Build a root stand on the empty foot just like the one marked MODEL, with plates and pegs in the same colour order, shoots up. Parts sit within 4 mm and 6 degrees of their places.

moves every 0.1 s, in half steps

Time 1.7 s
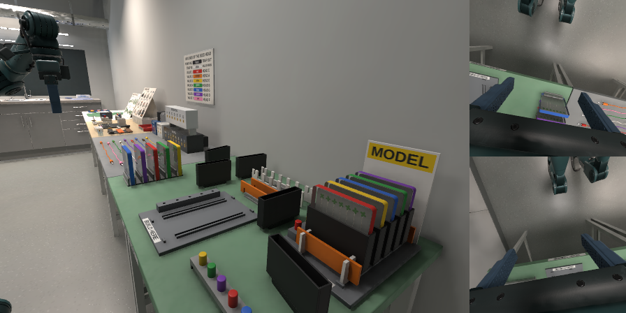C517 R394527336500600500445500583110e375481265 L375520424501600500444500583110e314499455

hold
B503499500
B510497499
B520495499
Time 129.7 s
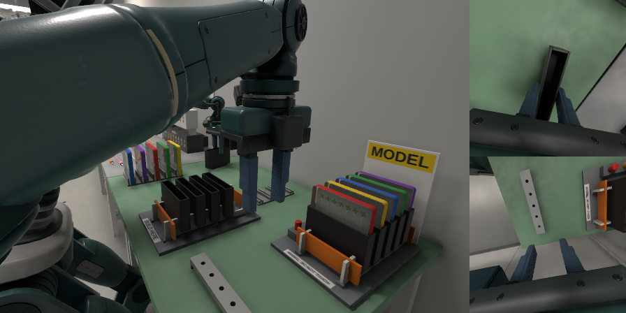C517 R510541323501600500584500554040e468509265 L486574510501600500429501571025e411508506

hold
hold
L500498500
L500486500
L500472500
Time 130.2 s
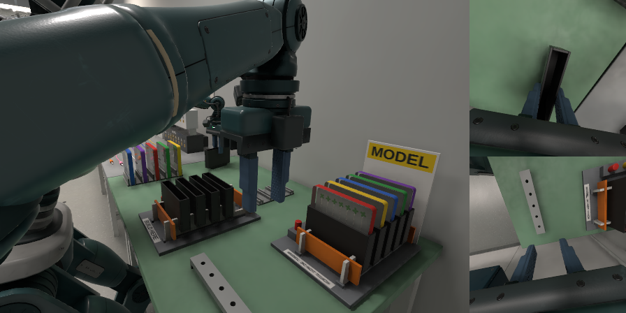C517 R510541323501600500584500554040e468509265 L486573510501600500429501571024e411507506

L500464496500498500500
L502462489500496500500
L505460464500486500500
L508462435500476500500
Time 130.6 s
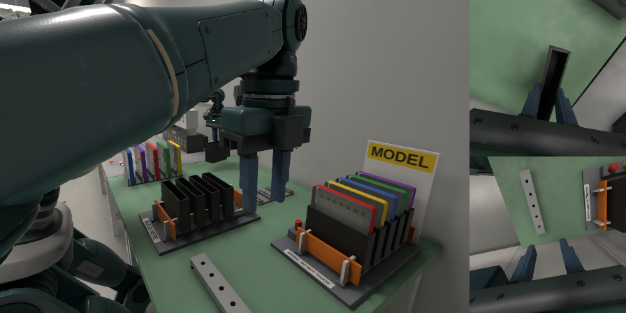C517 R510541323501600500584500554040e468509265 L487565506501600500426501567024e411504506

L508474416500470500500
L510482408500466500500
L510488408499464502500e528482484
L511490407499466502500
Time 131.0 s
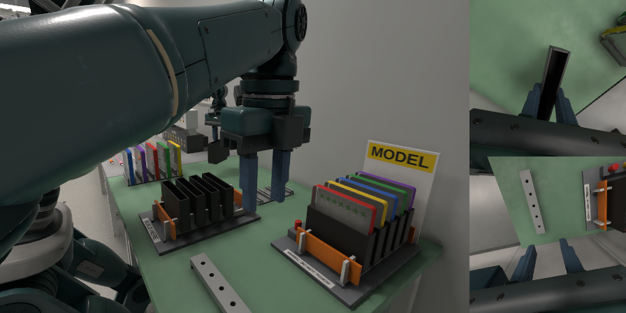C517 R510541323501600500584500554040e468509265 L489560487501600500411500546024e415500504

L511490407500466500500
L510490408500464500500
L510490408498464499500
L510490408498466499500
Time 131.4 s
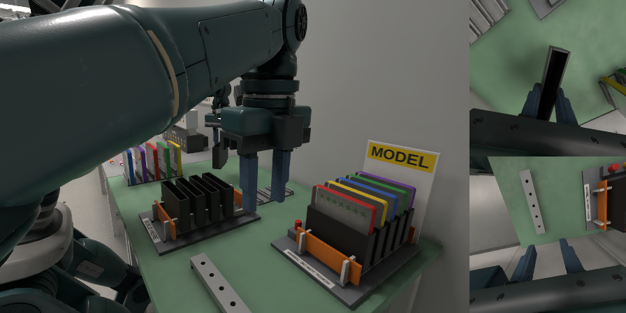C517 R510541323501600500584500554040e468510265 L491558466501600500402501522024e423498499

L511488407500464500500
L511490407500464500500
L511490407500466500500e544482457
L510490408500466500500e545480452
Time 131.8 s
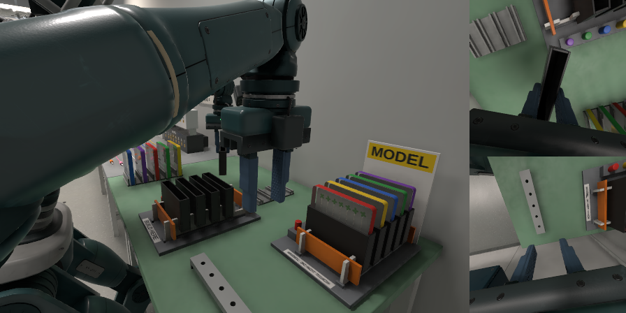C517 R510541323501600500584500554040e468510265 L493556445501600500400501495024e433495490

L510490408500464500500e544486449
R500502500 L511490407498464499500e542486446
L512490409498466499500
L512490409500466500500
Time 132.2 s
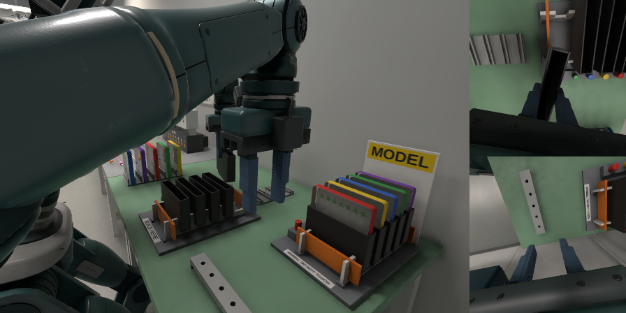C517 R510541323501600500584500554040e468510265 L496554425501600500405500469024e442491478

L511496411500466500500
L509506419500468500500
L506518443498478499500
L504526465498488499500
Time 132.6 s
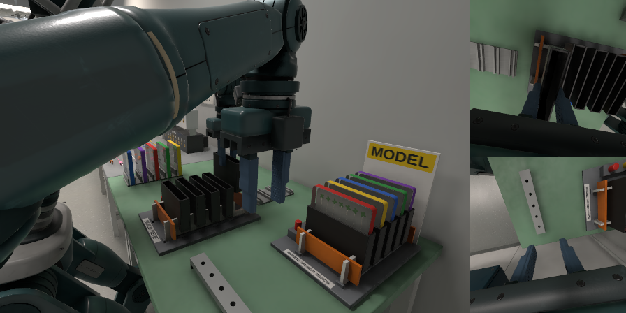C517 R510541323501600500584500554040e468510265 L497556408500600500414500449024e449491466

L502518485
L500506496500498500500
hold
hold
L501502503
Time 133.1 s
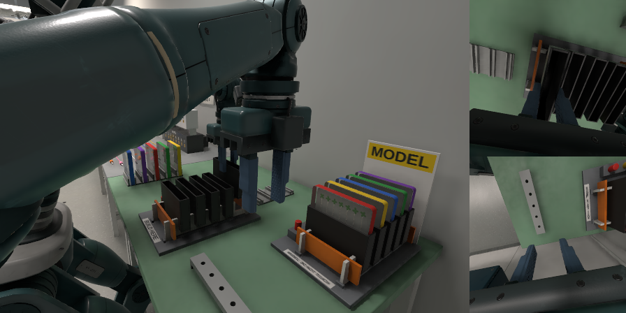C517 R510541323501600500584500554040e468510265 L498558406500600499416500446024e450493464

L501504503
L500510500
L500514500
L500514500
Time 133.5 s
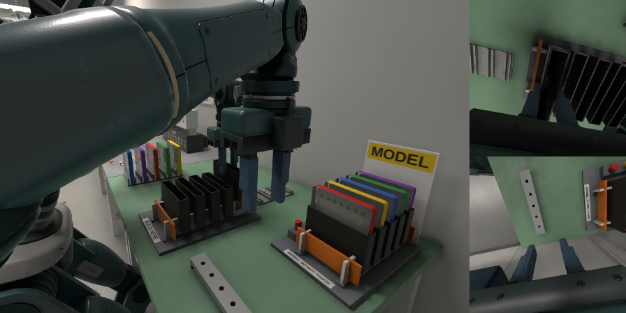C517 R510541323501600500584500554040e468510265 L498561407500600500416500446024e450494465

L500514500
L500518500
L500520500
L500520500
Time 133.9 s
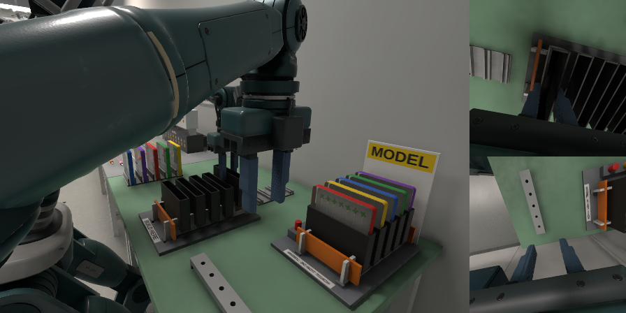C517 R510541323501600500584500554040e468510265 L498565407500600499416500446024e451496465

L500518500
L500516500
L500512500
L500506500
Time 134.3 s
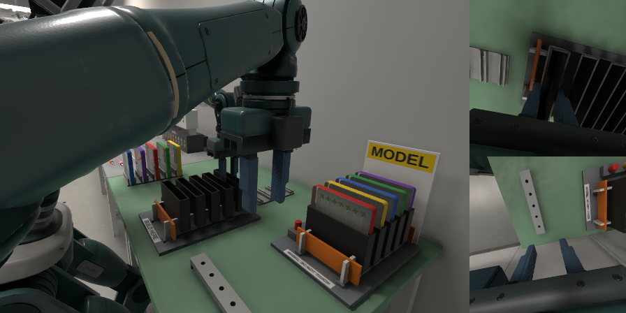C517 R510541323501600500584500554040e468510265 L498568406500600499416500447024e451498464

hold
hold
L500504500
L500508500500500500514
L500506500500500500506
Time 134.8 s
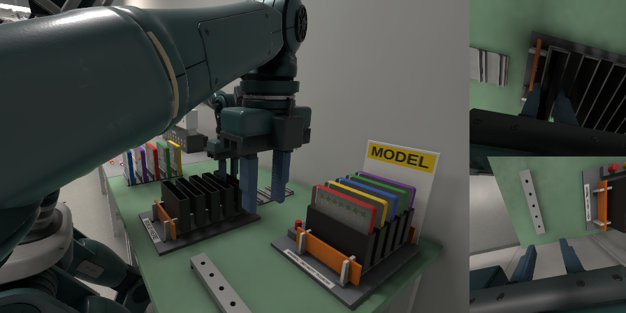C517 R510541323501600500584500554040e468510265 L498569406500600499416500446028e451498464

hold
hold
L500496500
L500480500
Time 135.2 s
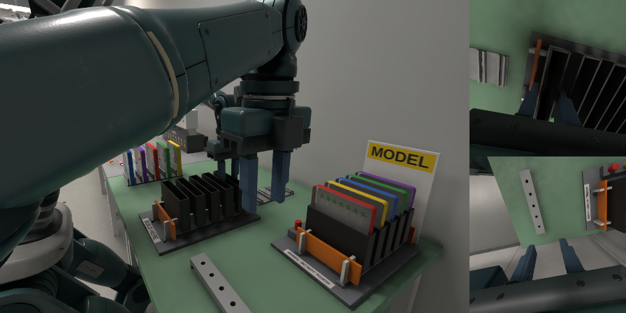C517 R510541323501600500584500554040e468510265 L498569406500600499416500447030e451498464

L500462500
L499454502
L494456506
L480468530
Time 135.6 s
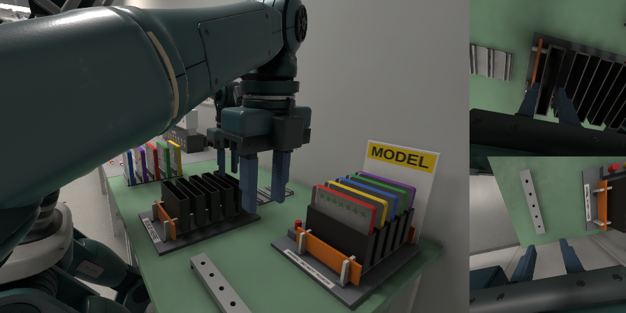C517 R510541323501600500584500554040e468510265 L497560407501600500416500447030e450494465

L462480556
L450486577
L444488586500500500505
L442488589
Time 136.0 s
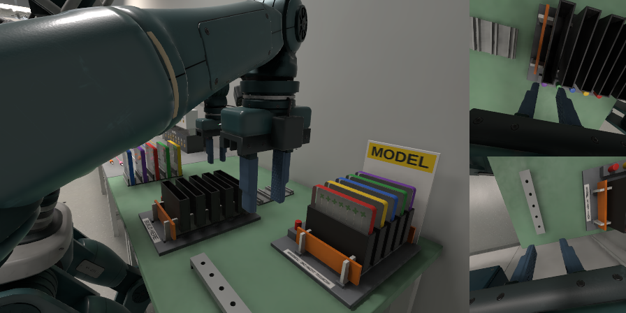C517 R510541323501600500584500554040e468510265 L488556422501600499416501447034e440490481

L441488588e428488574
L441490588e422488568
L441490588
L441490591
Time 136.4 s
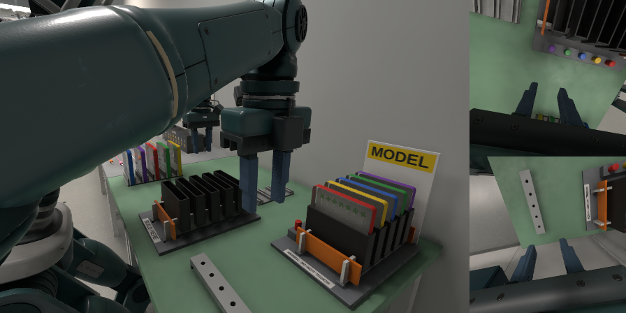C517 R510541323501600500584500554040e468510265 L475554442501600499416501447035e423489497

L441490591502502501500
L442490589
L442490589
L441490588e397508532
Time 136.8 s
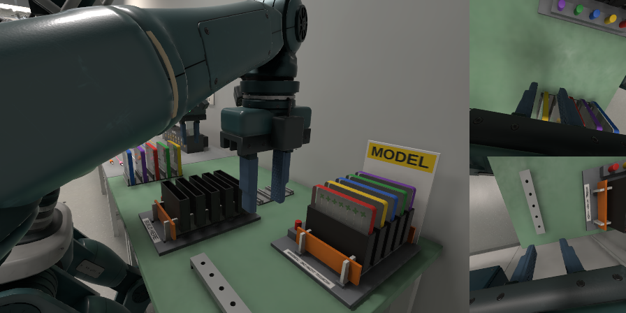C517 R510541323501600500584500554040e468510265 L462551462502600500415501447035e401491507

L441490588e398510523
L441490588e402518516
L443490587e406520509
L444492586
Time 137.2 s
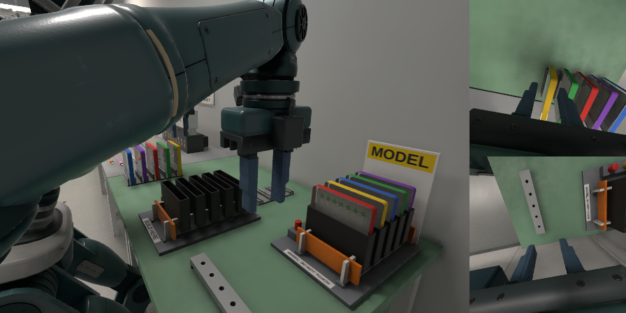C517 R510541323501600500584499554040e468509265 L449549481501600500415501447035e379494511

L447494580
L459500562
L473506542500502500500
L487506522
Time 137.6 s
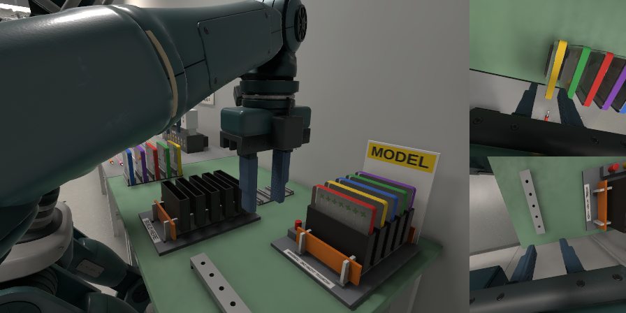C517 R510541323501600500584500554040e468510265 L440549495502600500415501448035e366499511

hold
hold
hold
B495499500
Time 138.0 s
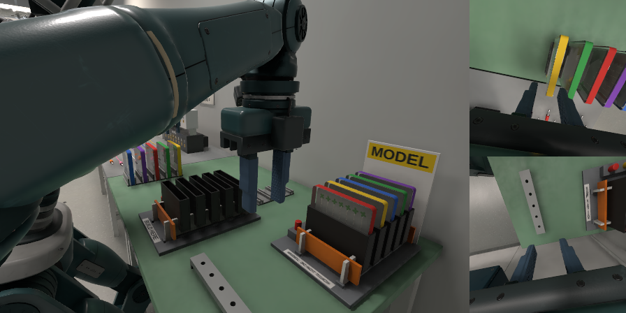C517 R510541323501600500584500554040e468510265 L440549496501600500415501448035e365500511

B484496500
B469491500
B457487500
B453486500
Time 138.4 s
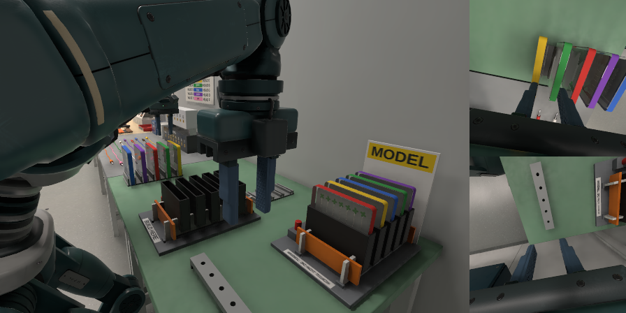C517 R502541314500600500584500554040e460510256 L432549487501600500415501448035e357500501

B458488500
B471492500
B487497500
hold
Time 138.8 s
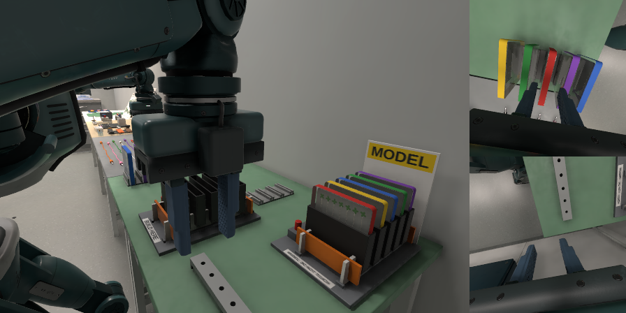C517 R492541303501600500584499554040e450510246 L422549476502600500415502448035e347500491

hold
hold
hold
hold
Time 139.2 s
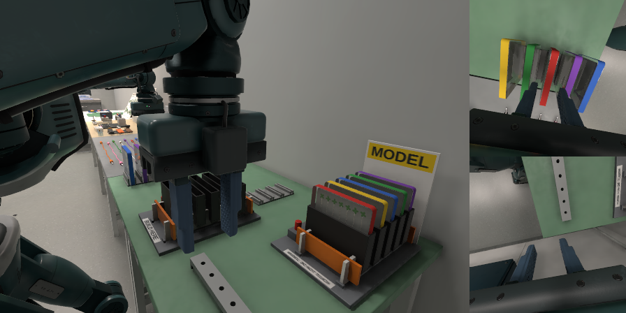C517 R492541304501600500584499554040e450510246 L422549477501600500415501448035e348500492

hold
L498520499
L497542501
L497552501500498500500
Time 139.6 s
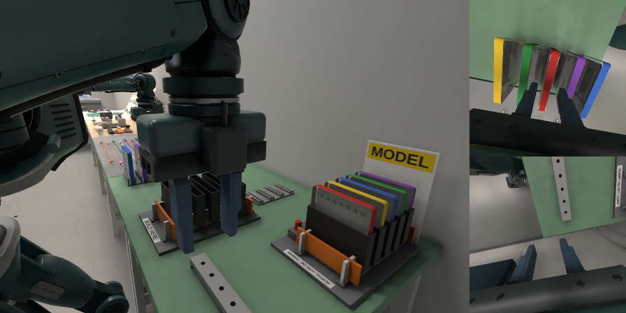C517 R492541304501600500584500554040e450510246 L422555477501600500415501448035e347501492

L499552502
L500548500
L500540500500500500494
L500526500
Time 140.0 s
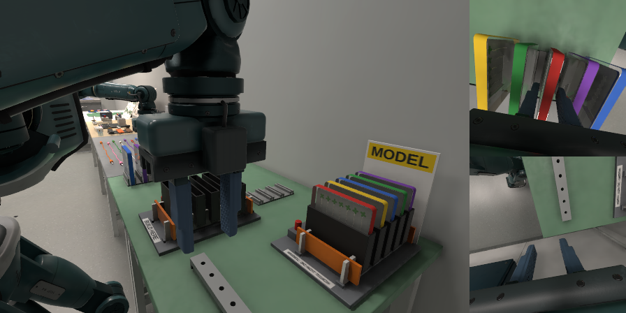C517 R492541304501600500584500554040e450510246 L422565477501600500415501447029e347504492

L500512500
hold
hold
L500500500500500500471
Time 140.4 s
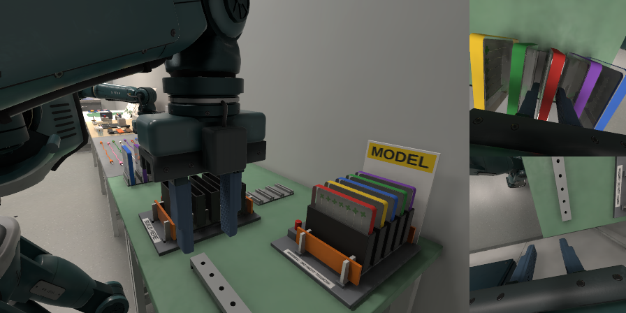C517 R492541304501600500584500554040e450510246 L422566477501600500415501447025e347504492

hold
hold
hold
L500496500
L500480500
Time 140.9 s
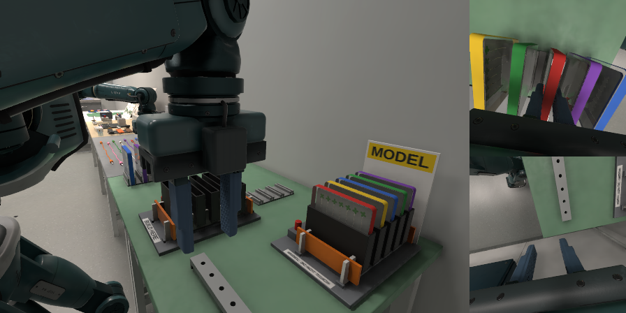C517 R492541304501600500584500554040e450510246 L422565477501600500415501447016e347504492

L500460500
L500448500
L501448494
L517456468e527476502
